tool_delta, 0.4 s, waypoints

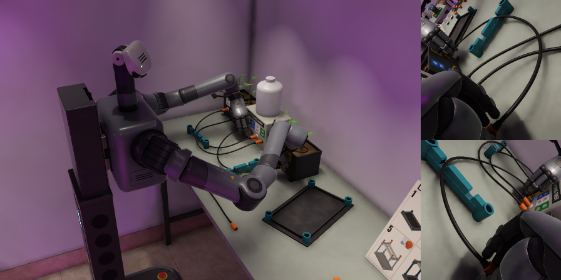R 271 1003 1483, 18 98 8, -51 3 86, 21, tips 16 28 124, 25 65 124, 6 65 125, -13 40 66. L 128 1003 1804, 18 98 8, -27 -3 96, 22, tips 17 -28 124, 25 -66 125, 6 -66 125, -13 -40 66. Base. Camera 1060, -1 51 86, 100 1 0

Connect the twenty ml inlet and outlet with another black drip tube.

R509504501502484514488t500507500i500495500m500495500r500500500 L508498501499484486487t500492500i500505500m500506500r500500500 B500500500
